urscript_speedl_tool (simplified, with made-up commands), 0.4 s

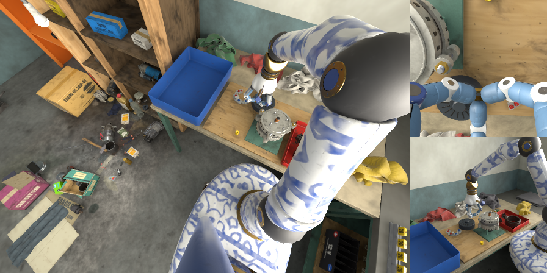R 219 556 415, 0 100 0, -57 0 82, 8, tips 0 -12 132, 10 6 132, -10 6 132. Base. Camera 711, 0 92 40, 100 0 0

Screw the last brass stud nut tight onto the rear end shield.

speedl(in_tool([0.053, -0.134, -0.046, 0.00, 0.03, -1.80]), a=5)
rq_move(255)
set_thumb([0.000, 0.000, 0.000])
set_index([0.000, 0.000, 0.000])
set_middle([0.000, 0.000, 0.000])
set_base([0.000, 0.000, 0.000])
